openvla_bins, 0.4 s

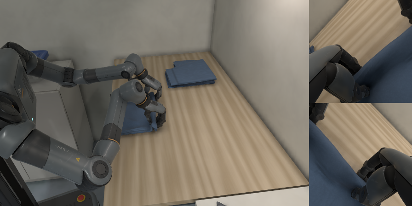R 3 85 1055, -3 82 57, 96 -13 24, 8, tips 17 29 123, 24 55 124, 6 53 125, -13 52 122. L -8 -17 1199, -4 80 59, -100 -8 5, 10, tips 17 -28 124, 24 -55 124, 6 -52 125, -13 -50 122. Base. Camera 705, -4 -81 -58

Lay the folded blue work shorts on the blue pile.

128 124 125 129 128 127 0 128 130 127 128 126 127 128 126 128 128 127 128 128 124 125 128 129 127 0 128 127 127 128 130 127 128 130 128 128 129 127 128 128 128
